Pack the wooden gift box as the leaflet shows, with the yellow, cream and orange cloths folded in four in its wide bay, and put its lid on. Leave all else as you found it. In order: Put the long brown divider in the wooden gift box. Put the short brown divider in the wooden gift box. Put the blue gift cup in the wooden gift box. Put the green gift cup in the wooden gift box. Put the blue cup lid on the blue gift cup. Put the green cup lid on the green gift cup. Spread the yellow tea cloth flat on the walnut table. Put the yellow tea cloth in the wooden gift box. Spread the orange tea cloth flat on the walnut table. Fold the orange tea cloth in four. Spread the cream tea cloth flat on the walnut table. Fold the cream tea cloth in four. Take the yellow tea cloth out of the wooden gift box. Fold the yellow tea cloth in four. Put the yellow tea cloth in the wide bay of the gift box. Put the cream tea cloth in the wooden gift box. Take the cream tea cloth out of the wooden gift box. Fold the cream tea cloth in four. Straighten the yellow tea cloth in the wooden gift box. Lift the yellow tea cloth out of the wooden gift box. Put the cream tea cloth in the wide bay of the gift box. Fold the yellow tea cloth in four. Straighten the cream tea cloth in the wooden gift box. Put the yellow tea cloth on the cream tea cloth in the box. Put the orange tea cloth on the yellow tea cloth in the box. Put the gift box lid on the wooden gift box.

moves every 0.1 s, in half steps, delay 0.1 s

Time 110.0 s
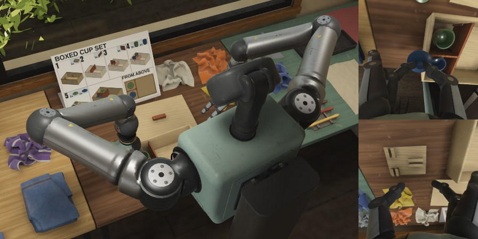C551 R568843542500600500411499455057t500462645i523603629m500537647r477602629e634740544 L477851480499600500589500545010t500518645i523414642m500490647r477421645e426745441

L559500496
L552504495500500497500
L542508495
L532508495
L524506496
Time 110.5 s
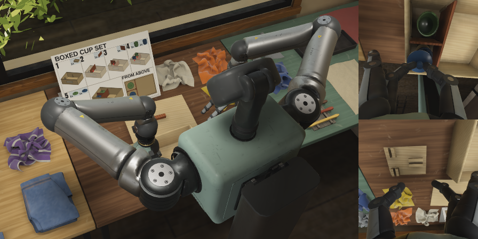C551 R568843542500600500411499455057t500462645i523603629m500537647r477602629e634740544 L491852479500600500589500545010t500518645i523414642m500490647r477421645e433747451

L518506496
hold
hold
hold
hold
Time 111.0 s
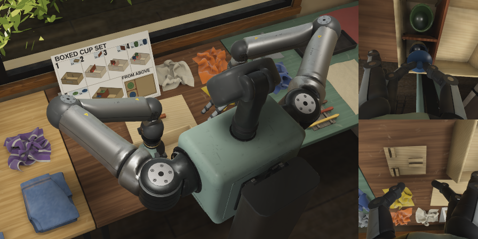C551 R568843542500600500411499455057t500462645i523603629m500537647r477602629e634740544 L494853479500600500589500545010t500518645i523414642m500490647r477421645e434748453

hold
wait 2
L497504498
L496510499
L497516500
L497520500
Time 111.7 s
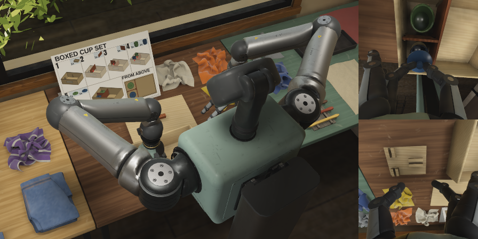C551 R568843542500600500411499455057t500462645i523603629m500537647r477602629e634740544 L494855479500600500589500545010t500518645i523413642m500490647r477421645e434750453

L497522500
L498522499
L498518499
L498514499
L500510497
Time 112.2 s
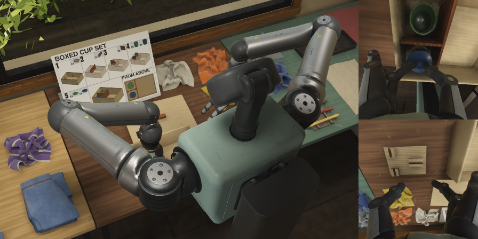C551 R568843542500600500411499455057t500462645i523603629m500537647r477602629e634740544 L493861480500600500589500545010t500518645i523413642m500490647r477421645e434754453

L500508497
hold
hold
hold
L500500497
hold
